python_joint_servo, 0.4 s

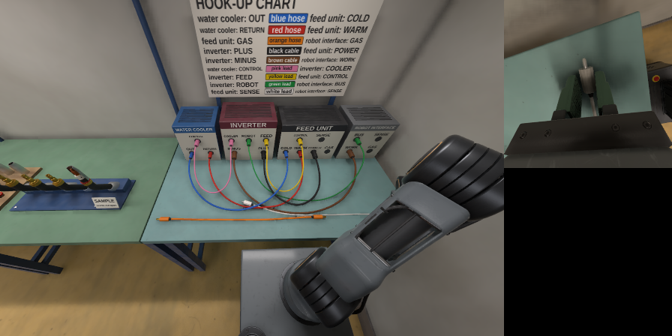R joints 56 27 114 -37 26 74, 285 -417 19, -5 -40 -92, -99 13 -1, 23. Torso joints 405. Base. Camera 17 164 628, 65 -2 -76, -3 -100 0
arm.servo_j([0.971, 0.477, 1.986, -0.653, 0.446, 1.294])
arm.gripper.move(0.023)
torso.move(0.405)
base.move(0.000, 0.000, 0.000)

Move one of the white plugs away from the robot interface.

arm.servo_j([0.972, 0.463, 1.990, -0.641, 0.454, 1.280])
arm.gripper.move(0.031)
